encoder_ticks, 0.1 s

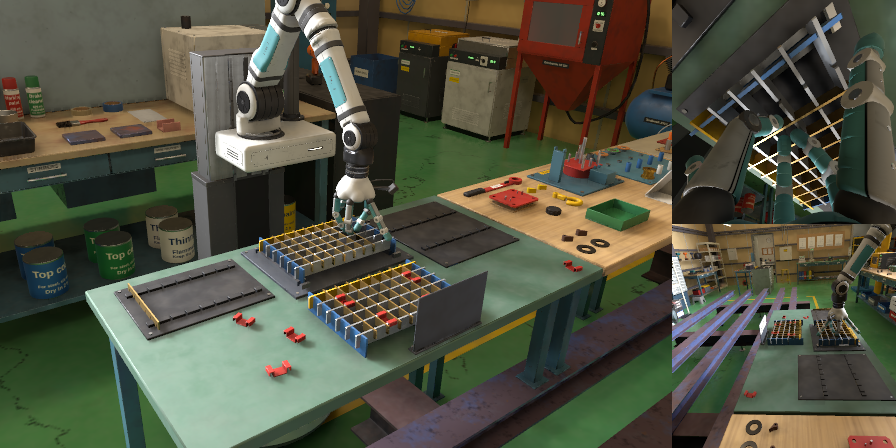R joints -5 24 122 -4 34 98, 494 29 59, -1 -4 -100, 0 -100 4, 15, tips 0 -15 147, 105 -34 136, 9 14 146, -8 12 147, -111 -36 131. Torso joints 721. Base. Camera 1586 -851 703, -73 55 -41, 59 81 3
1991,2326,3440,2003,2432,3165,15,0,-15,147,105,-34,136,9,14,146,-8,12,147,-111,-36,131,721,0,0,2048

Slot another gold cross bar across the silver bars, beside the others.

2011,2302,3443,2005,2452,3143,17,0,-15,147,109,-35,133,11,14,147,-10,13,147,-112,-37,130,721,0,0,2048
